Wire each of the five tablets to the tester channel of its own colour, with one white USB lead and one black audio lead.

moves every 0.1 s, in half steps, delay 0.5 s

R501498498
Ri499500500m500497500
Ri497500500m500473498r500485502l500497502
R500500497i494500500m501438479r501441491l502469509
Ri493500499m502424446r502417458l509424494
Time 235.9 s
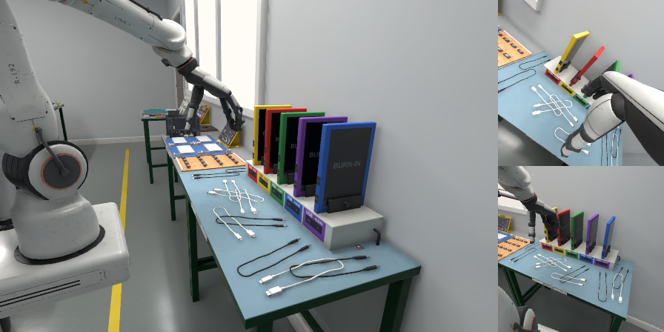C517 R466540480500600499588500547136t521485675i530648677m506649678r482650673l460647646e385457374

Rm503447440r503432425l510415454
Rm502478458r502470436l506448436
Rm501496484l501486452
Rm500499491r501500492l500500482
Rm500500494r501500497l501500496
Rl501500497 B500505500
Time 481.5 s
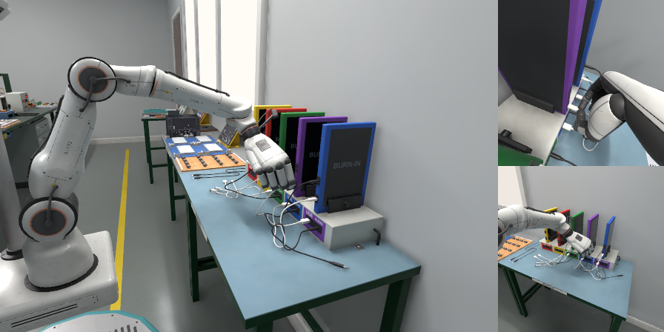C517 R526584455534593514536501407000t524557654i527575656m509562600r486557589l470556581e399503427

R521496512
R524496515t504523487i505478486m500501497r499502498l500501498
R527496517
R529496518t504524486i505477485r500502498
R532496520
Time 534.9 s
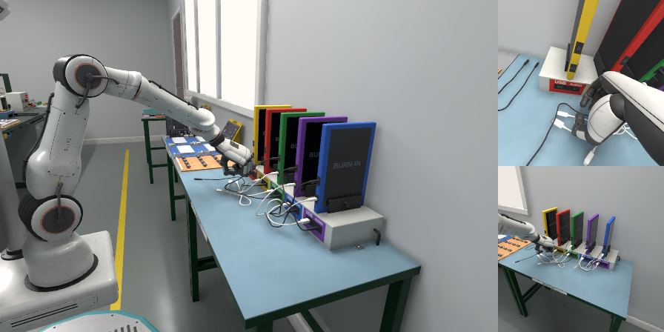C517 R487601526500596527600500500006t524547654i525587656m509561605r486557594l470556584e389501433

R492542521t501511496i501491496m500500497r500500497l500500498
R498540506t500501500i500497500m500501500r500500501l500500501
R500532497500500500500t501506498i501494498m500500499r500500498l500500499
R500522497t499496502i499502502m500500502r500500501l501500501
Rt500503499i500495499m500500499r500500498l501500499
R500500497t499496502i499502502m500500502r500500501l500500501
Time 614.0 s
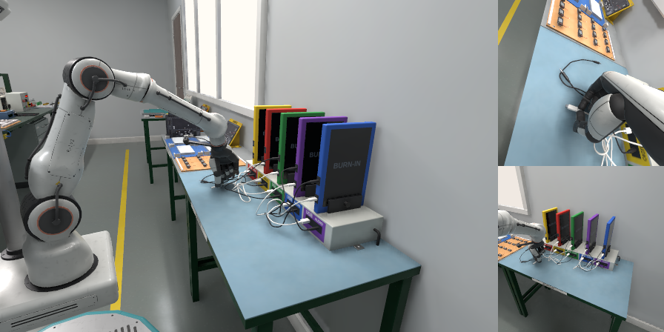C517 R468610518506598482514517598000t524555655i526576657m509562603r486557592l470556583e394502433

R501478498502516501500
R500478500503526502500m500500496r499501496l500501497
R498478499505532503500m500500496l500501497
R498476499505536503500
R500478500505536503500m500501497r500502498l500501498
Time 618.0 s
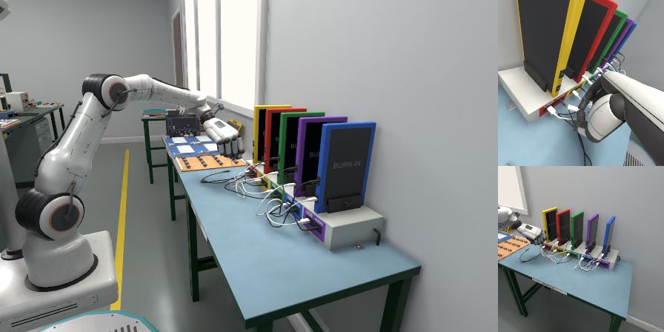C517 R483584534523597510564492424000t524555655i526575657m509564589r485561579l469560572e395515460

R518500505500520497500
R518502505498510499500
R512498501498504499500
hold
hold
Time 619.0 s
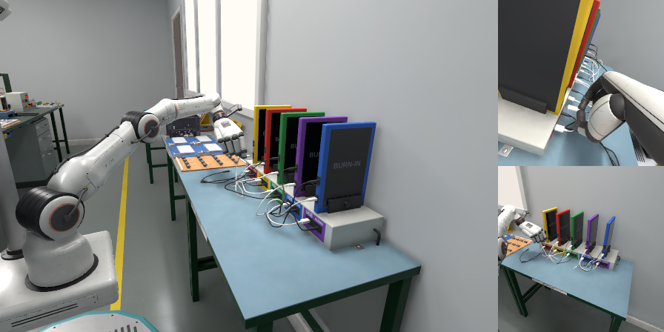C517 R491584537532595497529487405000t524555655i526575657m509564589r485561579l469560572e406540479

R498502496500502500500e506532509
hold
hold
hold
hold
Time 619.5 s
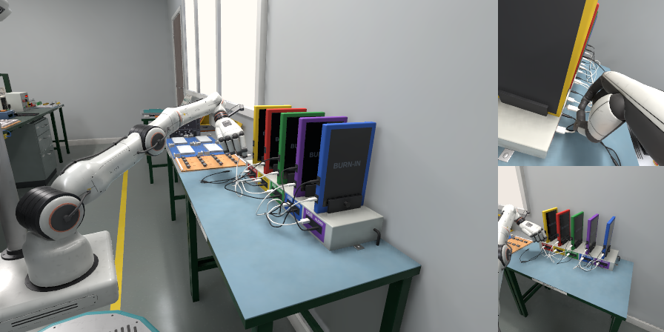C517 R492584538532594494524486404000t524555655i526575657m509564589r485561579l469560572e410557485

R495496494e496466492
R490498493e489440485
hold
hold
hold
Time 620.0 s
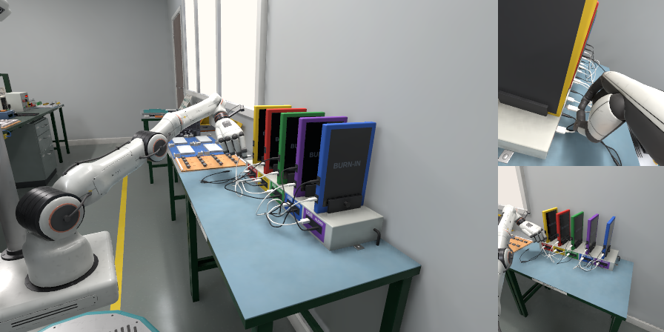C517 R492584538532594494524486404000t524555655i526575657m509564589r485561579l469560572e410558485

hold
R500496493 B500502500
R501498488 B500504500
R503498485 B501506500
R505498482 B501508500
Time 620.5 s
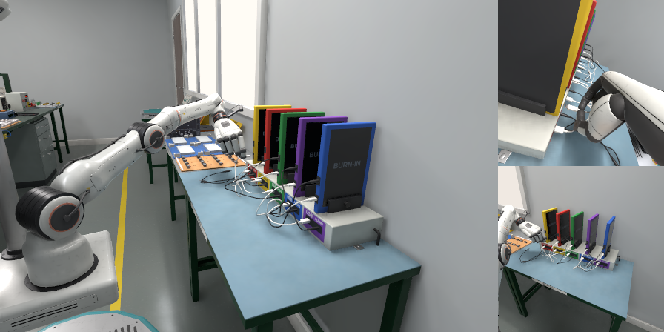C517 R491584537532594494524485404000t524555655i526575657m509564589r485561579l469560572e409551483

R507496480 B502510500
R506496477 B502511500
R507498473 B502512500
R509498470 B501514500
R509496470 B502515500
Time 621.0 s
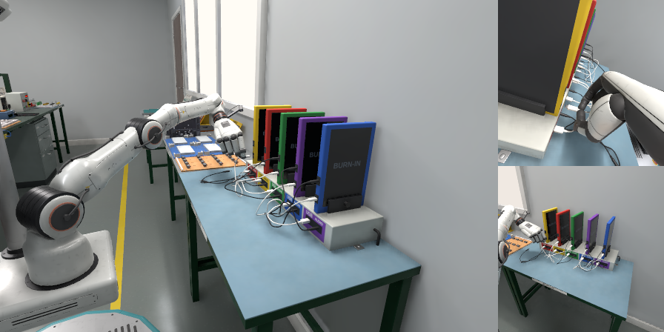C517 R491584537532594494524485404000t524555655i526575657m509564589r485561579l469560572e407544482

R510498468 B502515500
R511498466 B502515500
R509496467 B502516500
R509496470 B502516500
R511498471 B502515500
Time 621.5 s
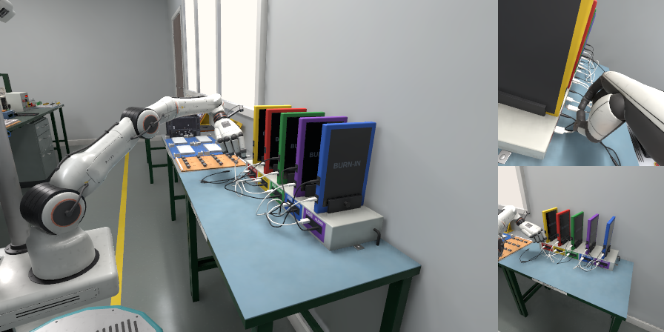C517 R491584537532594494524485404000t524555655i526575657m509564589r485561579l469560572e404535483

R508498471 B502513500
R507496473 B502512500
R507498476 B501511500
R508498479 B501510500
R504498483 B501508500
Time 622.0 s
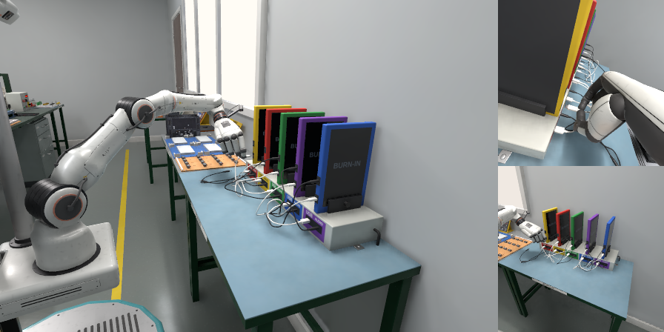C517 R491585537532594494524485404000t524555655i526575657m509564589r485561579l469560572e400528485

R502498487 B501506500
R501496491 B500504500
hold
hold
hold
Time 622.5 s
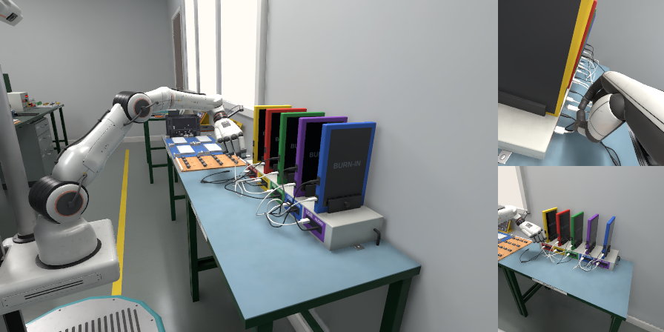C517 R491585537532594494524485404000t524555655i526575657m509564589r485561579l469560572e398525487

R503498500
R507498500
R509498501
R507498500
hold
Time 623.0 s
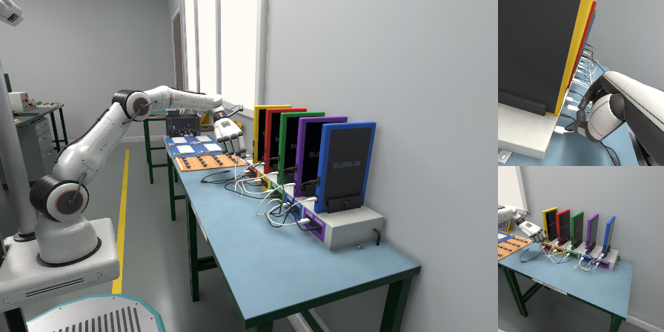C517 R491584537532594494524485404000t524555655i526575657m509564589r485561579l469560572e398524487

hold
hold
R498496499
R500496500
R500496500
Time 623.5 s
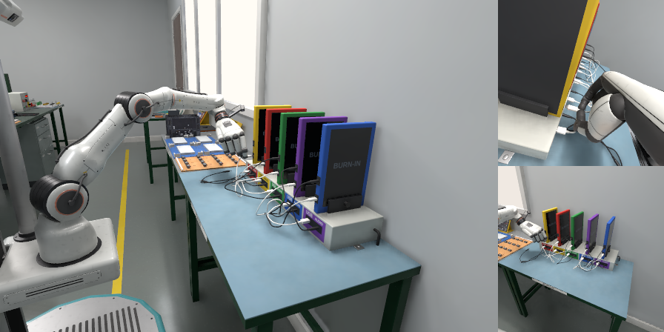C517 R493584537532595493524485404000t524555655i526575657m509564589r485561579l469560572e399526488

R501496498
R503496500
R503498500
R504500498
R504498498
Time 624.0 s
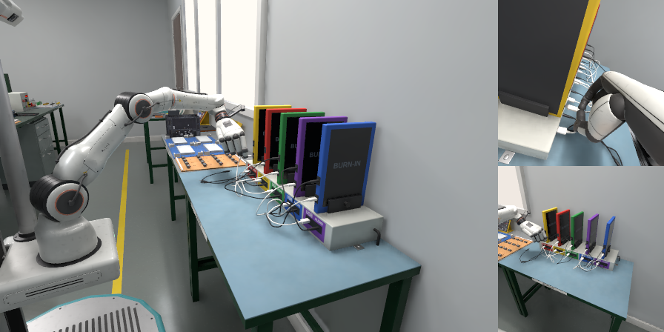C517 R493584538532594493524485404000t524555655i526575657m509564589r485561579l469560572e399526488

R504498498
hold
hold
R506496499t504518490i504482489m500500501r500500501l501499501
R509496501t505525485i506476483
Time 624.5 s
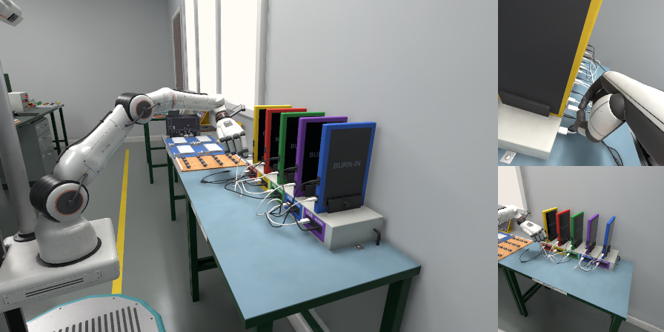C517 R493584538532594494524485404000t524555655i526575657m509564589r485561579l469560572e399527489

R510496502t505525485
R510498502r500501499
R512498504i506475483m500500499l500501500
R514498505
R512498504
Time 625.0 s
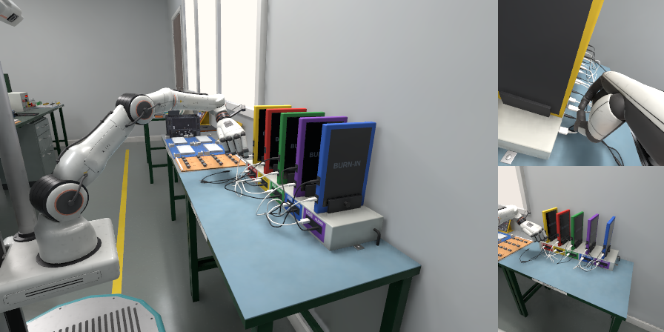C517 R494584538532594494524485404000t523557654i526575657m509564590r485561580l469559572e400527489

R515498503
hold
hold
R510500497
R504498491t506516491i504482488m500500503r500499502l501499502
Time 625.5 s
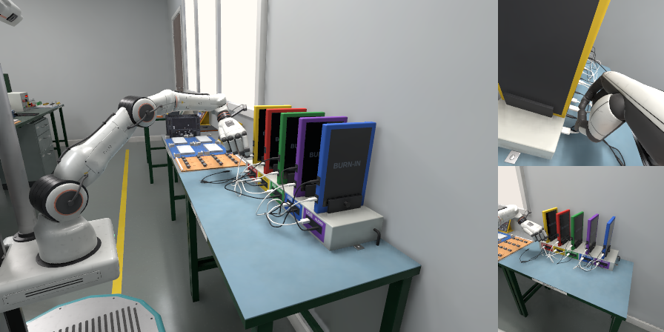C517 R495584539532594494523486404000t522558653i526576657m509564589r486561580l468560572e401530491

R501498491t504503497i501497496m500499506r500496505l502497507
R500498493t502493501i499508500m499498513r500497511l501498507
R497498493t502492501i499509500m499499508r500498507l500498505
R493496493t503492502i499509501l500499502
R489490495t502494501i499503500m500500503r500500503l500500502
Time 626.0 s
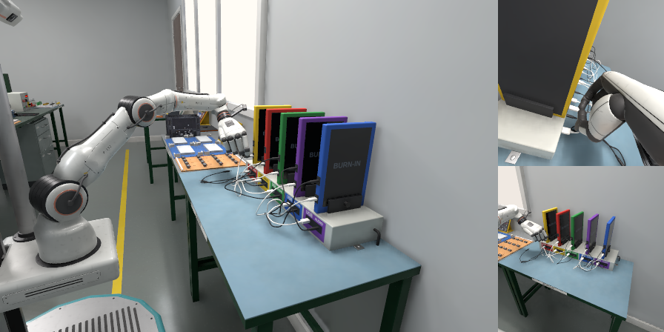C517 R495584539533594494523486404000t522557654i526575657m509564589r486561580l468559573e401528490

R486482495500498500500t500499500m500500503l501500502
R477484491500492500500m500500503r500500503l501500502
R466490486502484501500m500500503r500500502l501500502
R464494482502474501500m500500503r500500502l500500502
R465494483502468501500l500499502
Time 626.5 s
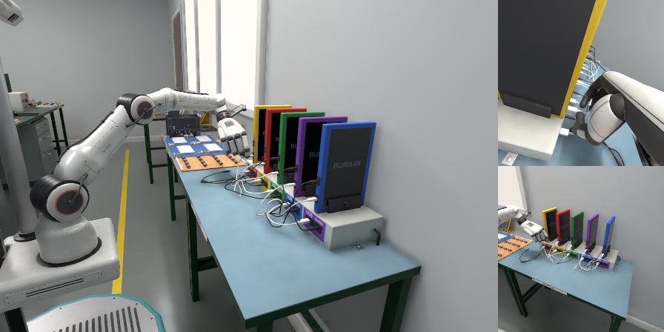C517 R494583538532594494524485404005t525548655i525585656m509562601r486557590l469556581e400527489

R467496484503464502500
R469494485503464502500
R472494485502464504500l501500500
R472494485502464504500
R470494484502464501500
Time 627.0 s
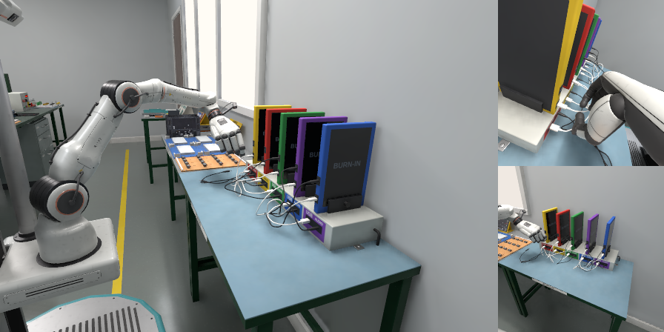C517 R486581535532595500541486410004t525548654i525585656m509561605r486557594l469556584e390513478

R470494484502464501500
R470496484502464504500
R472496485502464504500
R472496488502464501500
R472498488502464501500
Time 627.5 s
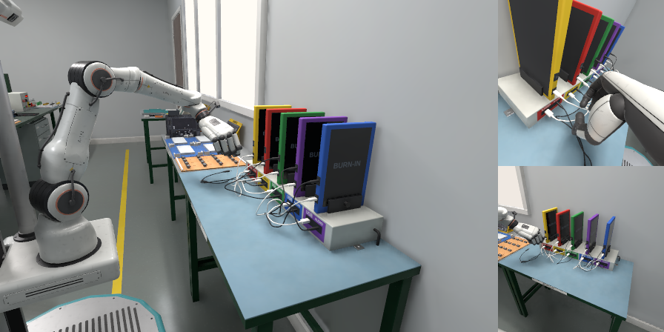C517 R478581532528595512570489429004t525548654i525585656m509561605r486557594l470555585e378502460

R470502486500464503500
R472504488500464503500
R473506490500464503500
R473510493500464503500
R476514495500464503500
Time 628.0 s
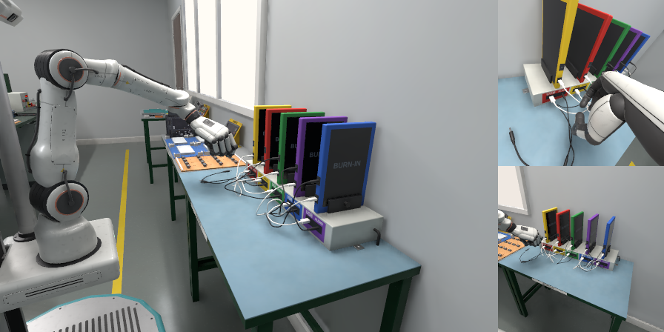C517 R469581530519596522592491461004t525548654i525585656m509561605r486557594l470555585e367497444

R480518498500462503500
R484522498500464503500
R487524501500464503500
R491528506500464503500
R495528507500464503500
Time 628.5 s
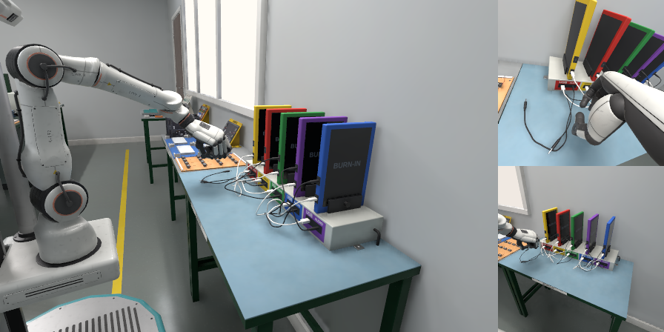C517 R462584528509596526599493491004t525548654i525585656m509561605r486557594l470555585e360496433

R497526505500466503500
R497524505500470503500
R497524505499470502500
R498524506499470502500
R498524506500468503500
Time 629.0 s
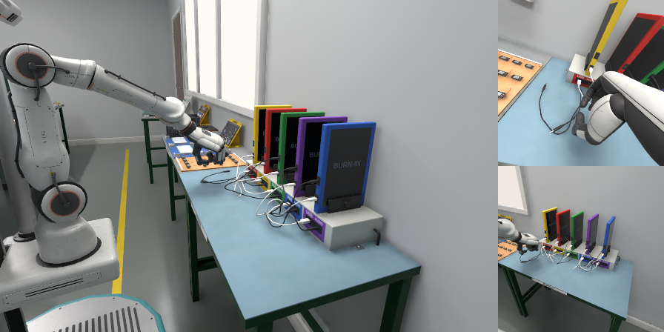C517 R458591530497596526596496526004t525548654i525585656m509561605r486557594l470555585e359496433

R497528505499466504500
R497528505499466502500
R499524504499472502500
R499516502500480503500
R497508500502490501500
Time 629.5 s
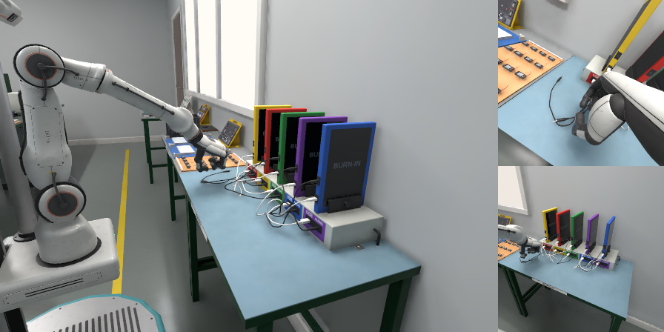C517 R456598531488597523585498553004t525548654i525585656m509561605r486557594l470555585e364496437

Ri501499500m499500500
R500498500502500501500
hold
Ri499500500m501500500
hold
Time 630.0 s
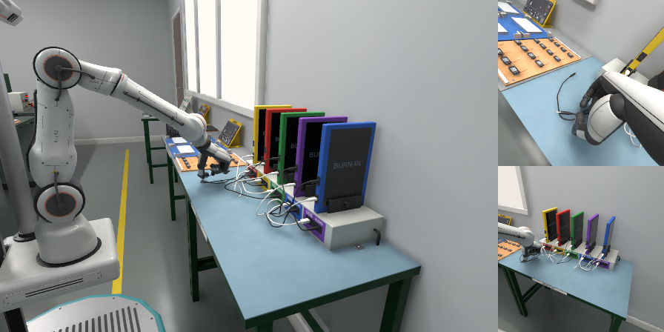C517 R456604532482597518571500571004t525548654i525585656m509561605r486557594l470555585e371497441

hold
R497508505
R492522514500502500500
R491530516
R495530511
R497524505500500500500
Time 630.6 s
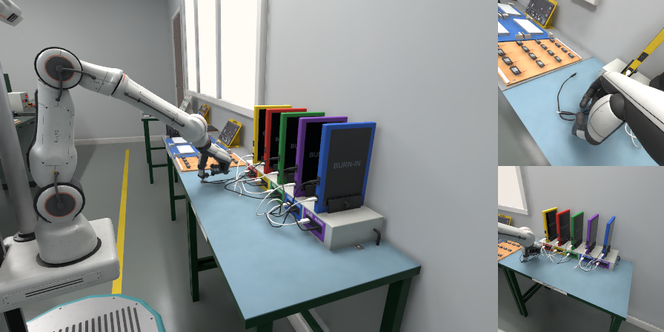C517 R456604532482597519571500571003t525548654i525585657m509561605r486557594l470555585e371497441

R497518500
R498510499
hold
R501498498
hold
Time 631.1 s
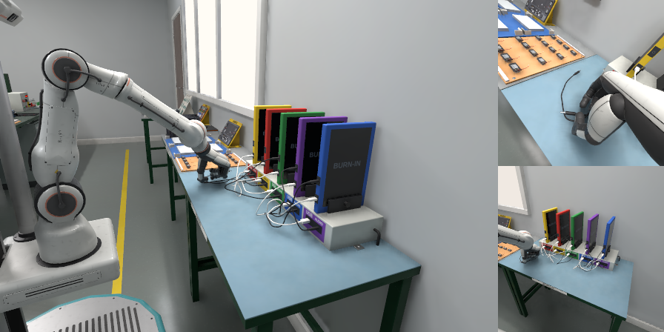C517 R454611535481597518571500570003t525548654i525585657m509561605r486557594l470555585e374497444

Rt500501501
hold
hold
R502502501500492500500t499501500
R502504504500486500500
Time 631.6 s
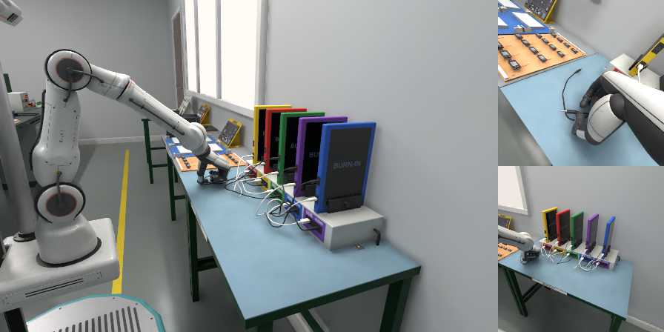C517 R454612535482597518571500570004t525548654i525585657m509561605r486557594l470555585e375498445

R502504504500484500500
R500504503500486500500
R502504501
hold
hold
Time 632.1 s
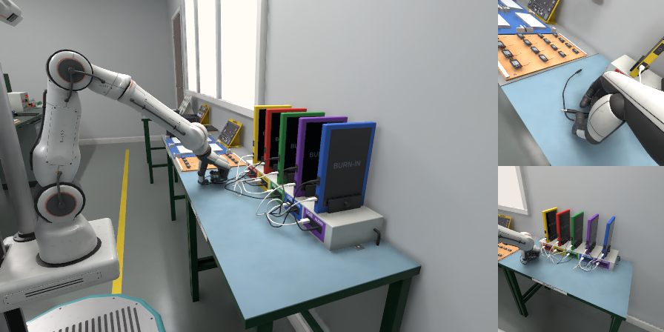C517 R455612536481597517567500574003t525549655i525585657m509561605r486557594l470555585e376498446

R500502500
hold
R499502502
hold
Rt500504500i501496500
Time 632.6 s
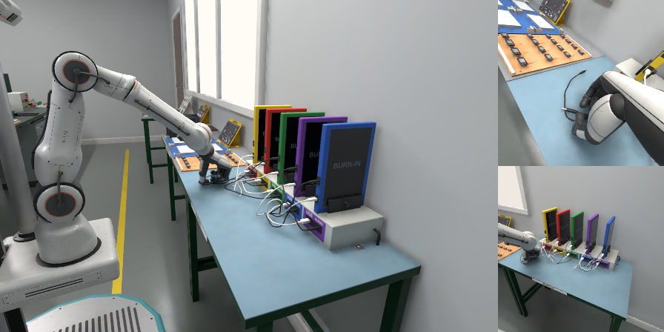C517 R455613536480597516563500578003t525548655i525585657m509561605r486557594l470555585e378498446

Rt500505500i501495500
Ri500495500
Rt500504500i500495500
Ri501495500
Rt500503500i501495500
Rt500504500i501495500
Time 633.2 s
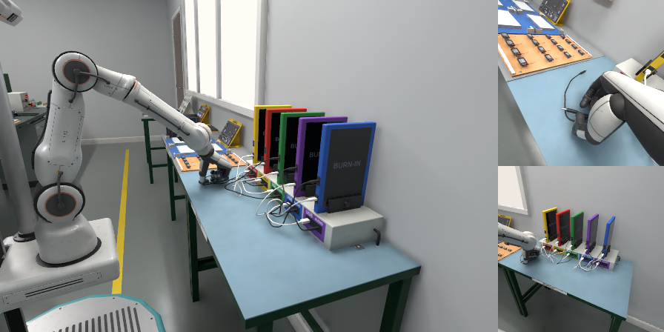C517 R455613536480597516563500578001t524550655i526583657m509561605r486557594l470555585e378498446

Ri500495499
Rt500500499i500499499
R498504499t500504498i500495497m500501498r500500498l500500498
Ri501495497m500500496r500500496l500500497
Rt500506498m500500495r500500496l501500496
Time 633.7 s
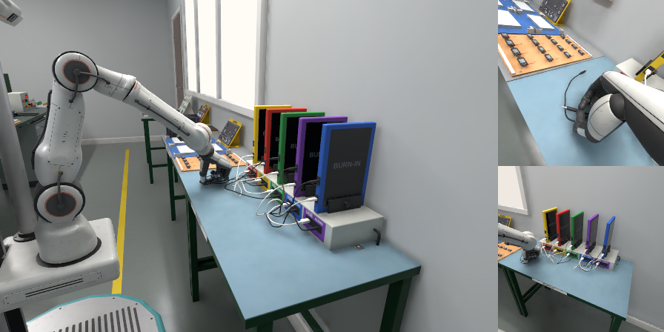C517 R455613536480597516563500578000t525554655i527576657m509561605r486557594l470555585e378498447

Ri501494497m500500495r500500496l501501496
Rt500507498m500500496r500500496
Rt500507497i501493496m500500496r500501496l500501497
R498496499
R500486500500502500500t501508497i502492496m499501497r500501497l500501498
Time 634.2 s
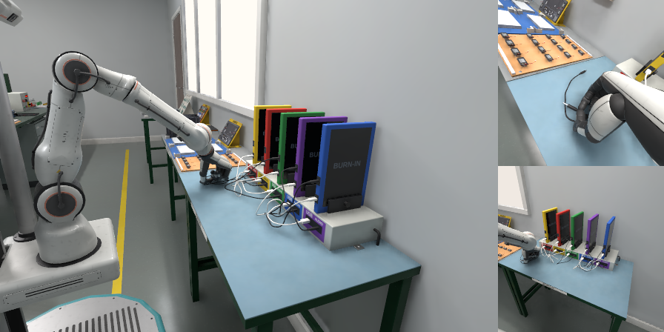C517 R455613536480597516563500578000t525555654i527574656m509562602r486557591l470556582e378498447

R500476500500508500500t501509496m499501497r500501497l500501497
R501470498500520500500t501506497i501494497m500501496r500501496
R501468496500530500500t500507497m500501496l500501497
R502468497500534500500t501508496i501492496r499501497l500501498
R505472496501530498500t501509495i502491495m500501498r499502498
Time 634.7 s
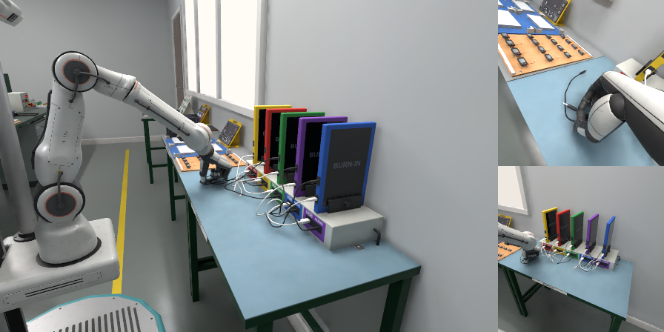C517 R455612536480597516563500578000t525555654i527574656m510562596r486558586l470557577e378498446

R504482498501516498500t501511495i502490494
Rt501512494i502489493r500502499
Rr500501499l500501499
Rt501509496i501492496m500500499
Rt501506497i501494497
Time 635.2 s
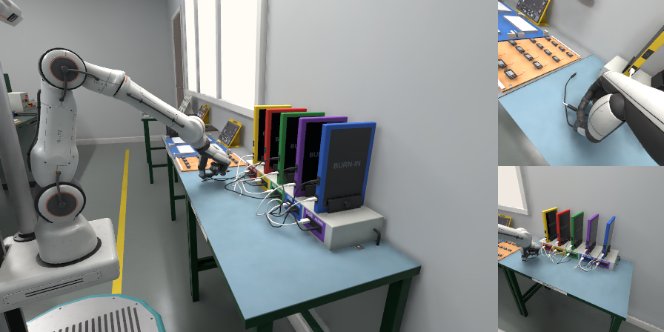C517 R456604536484597521580500559000t525555655i527573657m509564590r486560581l469559573e370497442

hold
R501494498500506500500
R504488498500514500500
R507482497500522500500
R510478497500528500500t501508496i501493496
